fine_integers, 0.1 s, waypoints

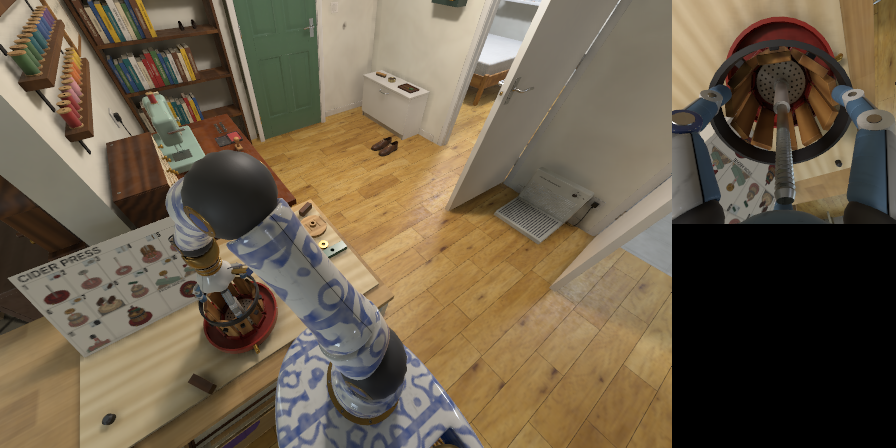R 439 191 181, -1 4 -100, -58 81 4, 122, tips 0 -72 146, 59 33 149, -59 32 148. Base. Camera 5 108 856, 55 -36 -75, -55 -83 0
43907,19148,18138,9598,-29894,-668,12183,0,-7169,14628,5921,3293,14852,-5919,3203,14849,0,0,0

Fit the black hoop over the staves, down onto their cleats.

43917,19160,17711,9586,-29903,-661,13653,0,-6769,14628,6121,3493,14652,-6118,3503,14649,19,-56,0
